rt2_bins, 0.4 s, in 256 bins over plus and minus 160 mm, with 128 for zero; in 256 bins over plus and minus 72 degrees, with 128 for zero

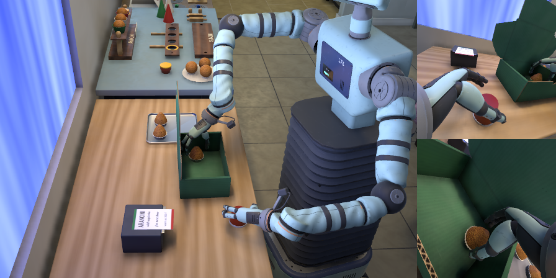R 567 -49 47, 0 0 -100, 99 12 0, 64, tips 12 1 105, 18 78 105, 3 78 105. L 527 271 61, -11 -84 -53, -99 13 0, 74, tips 13 4 105, 18 -82 106, 4 -83 105. Base. Camera 922 1094 989, -26 -76 -60, -95 30 4

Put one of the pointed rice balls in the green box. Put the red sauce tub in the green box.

0 122 112 176 128 128 125 52 128 128 128 128 128 128 128 128 128 128 128 101 128 128 128 22 128 128 128 128 128 128 128 128 128 128 128 128
